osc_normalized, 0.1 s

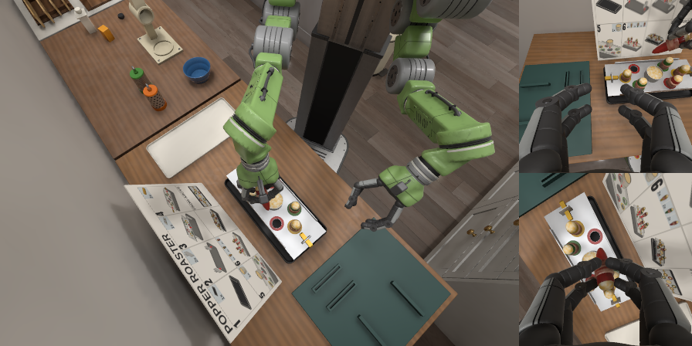R 604 -8 1050, 13 13 -98, 65 -76 -2, 4, tips 18 -12 143, 18 8 143, -18 20 146, -18 -19 146. L 543 237 1070, 61 -35 -71, -50 -86 0, 41, tips 18 29 146, 18 -28 146, -18 -29 146, -18 29 147. Base. Camera 769 95 1674, -32 -20 -93, -46 89 -3

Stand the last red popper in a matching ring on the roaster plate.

[0.048, 0.101, -0.042, -0.030, 0.026, -0.030, 0.94, 0.000, 0.000, 0.000, 0.000, 0.000, 0.000, 0.000, 0.000, 0.000, 0.000, 0.000, 0.000, 0.000, 0.000, 0.000, 0.000, 0.000, 0.000, 0.35, 0.000, 0.000, 0.000, 0.000, 0.000, 0.000, 0.000, 0.000, 0.000, 0.000, 0.000, 0.000, 0.000, 0.000, 0.000]
